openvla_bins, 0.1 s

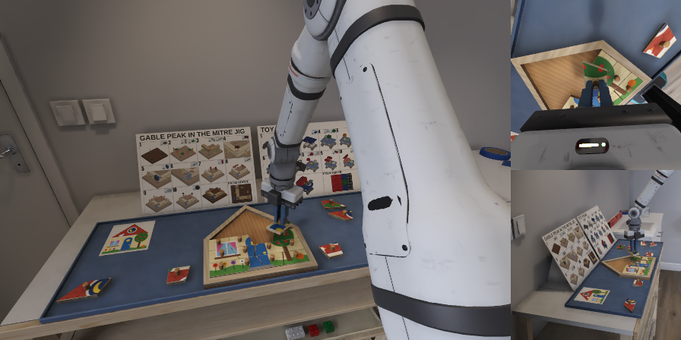R 74 146 708, 1 88 47, 77 29 -57, 11. Camera 548, -1 -89 -47

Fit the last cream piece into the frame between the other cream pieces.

117 130 127 128 156 142 0
